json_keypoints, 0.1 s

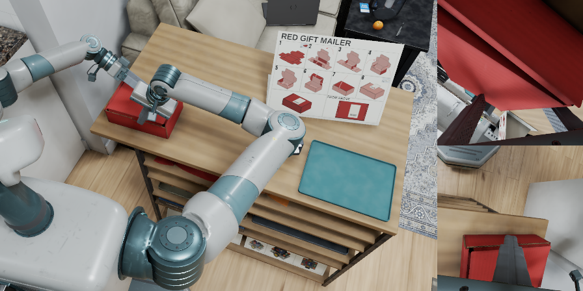R 543 28 995, 5 42 -90, 9 90 43, 0. L 707 57 925, -14 -81 -56, 73 31 -62, 91. Base. Camera -106 -340 2003, 51 9 -85, 21 -98 3
{"right": {"points": [536.7, -23.1, 1103.2, 542.1, 18.8, 990.4, 543.9, 36.8, 998.9]}, "left": {"points": [723.4, 155.0, 992.5, 747.5, 74.3, 890.5, 666.6, 40.3, 959.2]}, "base": [0.0, 0.0, 0.000]}

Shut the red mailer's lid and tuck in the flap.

{"right": {"points": [532.4, -54.3, 1119.4, 536.8, -12.7, 1006.5, 538.7, 5.3, 1015.0]}, "left": {"points": [722.4, 153.7, 983.2, 746.7, 73.6, 880.8, 666.0, 39.2, 948.6]}, "base": [0.0, 0.1, 0.000]}
